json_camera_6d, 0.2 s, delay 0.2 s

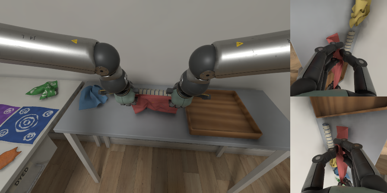R 133 12 611, 0 22 98, -11 97 -22, 0, tips 0 -5 145, 23 -4 143, 0 10 150, -23 -1 144. L -63 5 624, 11 23 97, 4 -97 22, 0, tips 0 10 145, 23 4 144, 0 -7 149, -23 6 144. Base. Camera 551, 0 -76 -65
{"right": {"position": [0.133, 0.012, 0.611], "rotation": [0.994, 0.107, -0.022, -0.109, 0.969, -0.220], "gripper": 0.000, "thumb": [0.000, -0.005, 0.145], "index": [0.023, -0.004, 0.143], "middle": [0.000, 0.010, 0.150], "ring": [-0.023, -0.001, 0.144]}, "left": {"position": [-0.063, 0.005, 0.624], "rotation": [-0.994, -0.015, 0.112, 0.040, -0.974, 0.223], "gripper": 0.000, "thumb": [0.000, 0.010, 0.145], "index": [0.023, 0.004, 0.144], "middle": [0.000, -0.007, 0.149], "ring": [-0.023, 0.006, 0.144]}, "base": [0.000, 0.000, 0.000]}

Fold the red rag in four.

{"right": {"position": [0.129, 0.062, 0.599], "rotation": [0.994, 0.106, -0.020, -0.108, 0.969, -0.221], "gripper": 0.000, "thumb": [0.000, 0.007, 0.139], "index": [0.023, -0.005, 0.144], "middle": [0.000, -0.008, 0.143], "ring": [-0.023, -0.002, 0.144]}, "left": {"position": [-0.068, 0.057, 0.612], "rotation": [-0.994, -0.016, 0.111, 0.041, -0.973, 0.226], "gripper": 0.000, "thumb": [0.000, -0.003, 0.139], "index": [0.023, 0.004, 0.144], "middle": [0.000, 0.007, 0.143], "ring": [-0.023, 0.006, 0.144]}, "base": [0.000, 0.000, 0.000]}
